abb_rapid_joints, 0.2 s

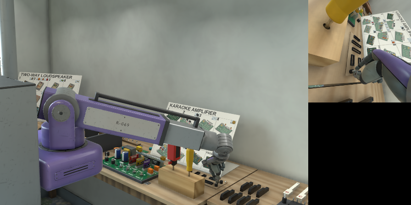R joints 35 75 123 42 -68 -115, 625 -257 38, 27 -15 -95, 49 87 0, 0, tips 20 40 122, 22 56 121, 6 29 74, -8 26 70, -18 29 63. Torso joints 690. Base. Camera -557 -982 646, 72 67 -21, 69 -73 3
MoveAbsJ [34.7,75.0,122.5,42.5,-67.7,-115.5], vmax, fine, tool0;
g_MoveTo 0.0;
Set_thumb [20.1,39.8,122.4];
Set_index [21.7,56.4,121.2];
Set_middle [5.5,28.9,74.0];
Set_ring [-7.9,26.2,70.0];
Set_little [-17.6,28.7,63.1];
Set_torso [689.9];
Set_base [0.0,0.0,0.0];

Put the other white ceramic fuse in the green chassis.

Set_thumb [21.7,48.4,118.9];
Set_index [21.1,49.6,119.0];
Set_middle [5.8,29.3,73.8];
Set_ring [-8.3,26.5,68.3];
Set_little [-17.3,29.3,65.0];
Set_base [-0.1,-0.2,0.0];
